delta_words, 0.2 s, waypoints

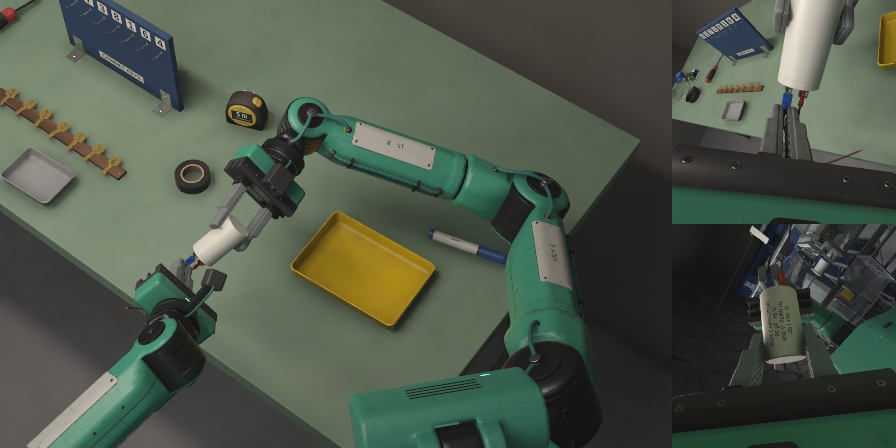R -138 1319 883, -49 6 -87, 65 69 -31, 39. L -209 1356 841, -5 46 89, 65 69 -32, 4. Camera 2427, 1 83 56, 100 -1 0

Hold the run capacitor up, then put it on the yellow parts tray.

R up 1 away 1 tipaway 0 close 10 L right 12 up 8 away 6 tipaway 0 close 3
